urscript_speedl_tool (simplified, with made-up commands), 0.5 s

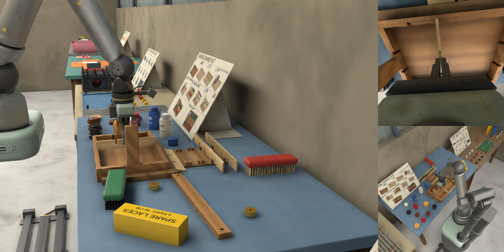R -196 383 1154, 1 100 1, 27 1 -96, 4. Base. Camera 441, 0 28 96, 100 0 0

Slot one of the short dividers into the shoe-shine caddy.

speedl(in_tool([-0.001, 0.000, 0.025, -0.01, 0.00, 0.00]), a=5)
rq_move(254)
set_base([0.000, 0.000, 0.000])
